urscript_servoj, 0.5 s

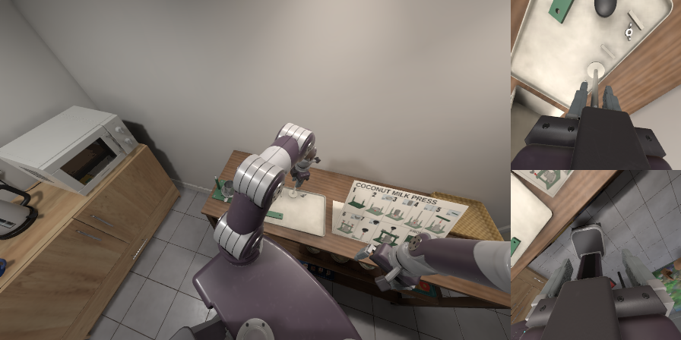R joints -11 15 4 138 0 23 11, 321 -139 264, 0 0 -100, 0 -100 0, 94. L joints 11 32 49 62 0 37 141, 489 272 133, -1 0 -100, 47 88 -1, 31. Torso joints 827. Base. Head 47 52. Camera -6 56 876, 42 45 -79, 73 -68 0
servoj([-0.1877, 0.2589, 0.0708, 2.4039, -0.0021, 0.4082, 0.1897]) # right
rq_move(0) # right
servoj([0.1909, 0.5653, 0.8542, 1.0808, 0.0029, 0.6477, 2.4608]) # left
rq_move(171) # left
set_torso([0.827])
set_base([0.000, 0.000, 0.0000])
set_head([0.8205, 0.9092])

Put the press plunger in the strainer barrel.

servoj([0.1908, 0.5713, 0.8552, 1.0777, 0.0029, 0.6417, 2.4605]) # left
rq_move(255) # left
set_base([0.000, 0.000, -0.0001])
